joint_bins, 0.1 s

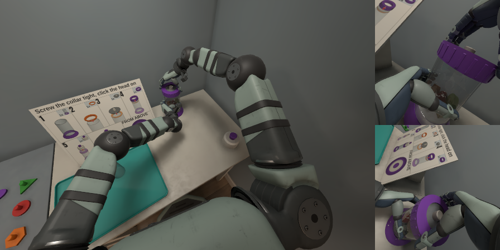R joints 117 11 19 51 -14 -48 -49, 669 -130 179, -1 0 -100, 55 84 0, 81, tips 13 -17 101, 17 96 100, 3 95 104, -10 92 101. L joints 85 -13 58 58 24 61 45, 670 -127 88, 74 -62 -25, -64 -77 1, 81, tips 13 11 103, 17 -87 105, 3 -86 106, -10 -85 103. Torso joints 668. Base. Head -20 54. Camera 124 -27 611, 55 -20 -81, -34 -94 0

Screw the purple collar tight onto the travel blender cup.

128 128 128 128 128 128 128 255 128 136 132 128 134 124 128 125 128 127 131 127 128 128 128 128 128 128 128 222 128 128 128 128 128 128 128 128 128 128 128 128 128 128 128 128 128 128
